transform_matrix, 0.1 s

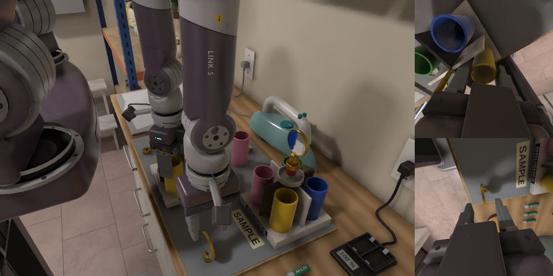R 289 -239 1004, -1 0 -100, 100 -3 -1, 46. L 289 -36 998, -1 1 -100, -71 -70 0, 56. Base. Camera 152 -543 1439, 34 74 -58, 91 -42 -1
right matrix: 0.032 0.999 -0.009 0.289 0.999 -0.032 0.003 -0.239 0.003 -0.009 -1.000 1.004; gripper: 0.046
left matrix: 0.705 -0.709 -0.006 0.289 -0.709 -0.705 0.006 -0.036 -0.008 0.000 -1.000 0.998; gripper: 0.056
base: 0.000 0.000 0.000

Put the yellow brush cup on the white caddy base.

right matrix: 0.032 0.999 -0.010 0.288 0.999 -0.032 0.003 -0.238 0.002 -0.010 -1.000 1.004
left matrix: 0.705 -0.709 -0.007 0.289 -0.709 -0.705 0.007 -0.037 -0.010 0.000 -1.000 0.999; gripper: 0.062
